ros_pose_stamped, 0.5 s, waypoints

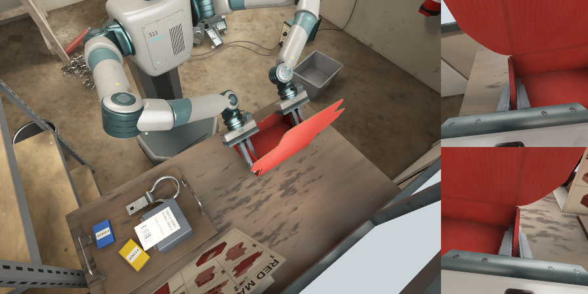R 731 -58 29, 77 -9 -64, -12 -99 0, 9. L 752 191 25, 75 -9 -65, -12 -99 0, 9. Base. Camera 940 -400 811, -39 33 -86, 64 77 0
right_pose: {position: {x: 0.7313, y: -0.0579, z: 0.0294}, orientation: {x: 0.903, y: -0.053, z: 0.426, w: 0.026}}
right_gripper: {position: 0.0095}
left_pose: {position: {x: 0.7524, y: 0.1913, z: 0.0254}, orientation: {x: 0.907, y: -0.055, z: 0.417, w: 0.024}}
left_gripper: {position: 0.0092}
base: {forward: 0.0000, left: 0.0000, turn_left: 0.000}

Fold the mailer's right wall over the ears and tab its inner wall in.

right_pose: {position: {x: 0.7326, y: -0.0573, z: 0.0093}, orientation: {x: 0.898, y: -0.049, z: 0.437, w: 0.024}}
right_gripper: {position: 0.0078}
left_pose: {position: {x: 0.7539, y: 0.1904, z: 0.0124}, orientation: {x: 0.897, y: -0.062, z: 0.437, w: 0.029}}
left_gripper: {position: 0.0000}
base: {forward: 0.0000, left: 0.0001, turn_left: 0.000}
